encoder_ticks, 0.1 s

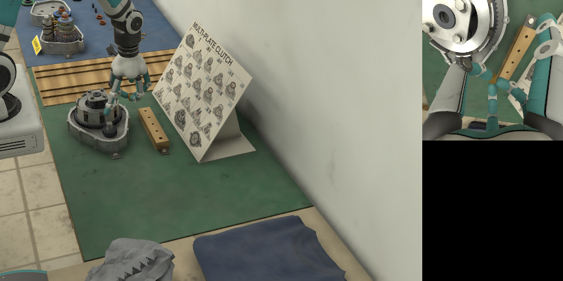R joints -26 23 123 -1 34 63, 455 187 935, 1 -1 -100, 81 -59 1, 11, tips 0 -13 133, 98 -32 140, 8 11 133, -8 11 133, -102 -33 138. Torso joints 724. Base. Camera 62 -1268 1859, 34 74 -58, 92 -38 6
1757,2312,3443,2037,2432,2761,11,0,-13,133,98,-32,140,8,11,133,-8,11,133,-102,-33,138,724,0,0,2048

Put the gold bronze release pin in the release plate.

1696,2247,3483,2046,2458,2768,0,0,-9,130,94,-30,142,5,7,130,-5,7,131,-103,-34,138,724,0,0,2048
